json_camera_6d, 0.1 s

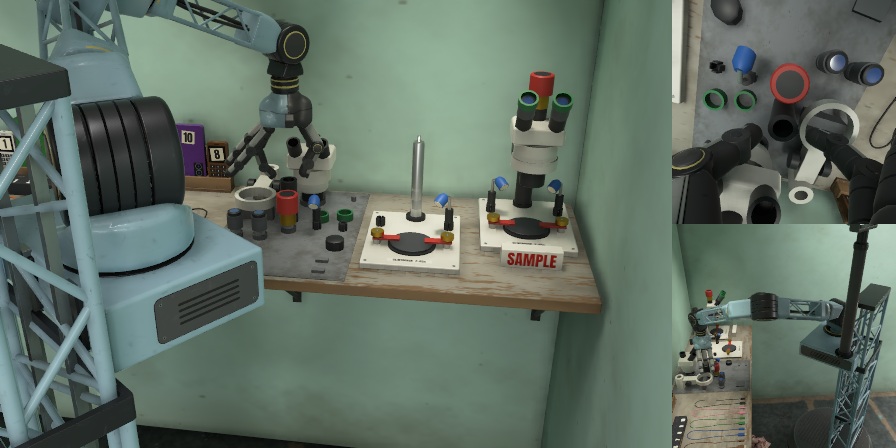R -106 -121 1647, 0 90 43, -100 4 -8, 48, tips 0 -37 176, 30 122 159, 0 35 178, -30 125 157. Base. Camera 717, -1 -90 -43
{"arm": {"position": [-0.106, -0.121, 1.647], "rotation": [0.096, 0.427, -0.899, -0.995, 0.044, -0.085], "gripper": 0.048, "thumb": [0.000, -0.037, 0.176], "index": [0.030, 0.122, 0.159], "middle": [0.000, 0.035, 0.178], "ring": [-0.030, 0.125, 0.157]}, "base": [0.000, 0.000, 0.000]}

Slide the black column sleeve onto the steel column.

{"arm": {"position": [-0.106, -0.104, 1.655], "rotation": [0.104, 0.420, -0.901, -0.995, 0.050, -0.092], "gripper": 0.048, "thumb": [0.000, -0.037, 0.176], "index": [0.030, 0.125, 0.157], "middle": [0.000, 0.035, 0.177], "ring": [-0.030, 0.125, 0.156]}, "base": [0.000, 0.000, 0.000]}
